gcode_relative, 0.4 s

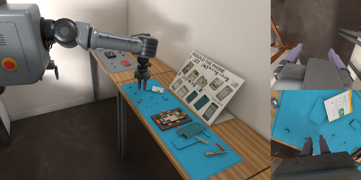R 285 -632 871, -6 -2 -100, -52 -85 5, 26. L 462 -22 890, 0 0 -100, 0 -100 0, 94. Base. Camera -787 -368 1572, 82 -17 -55, -18 -98 3

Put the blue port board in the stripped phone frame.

T1 G91 G1 X31.3 Y2.7 Z-0.1 A0.0 B0.5 C1.2 S25.6
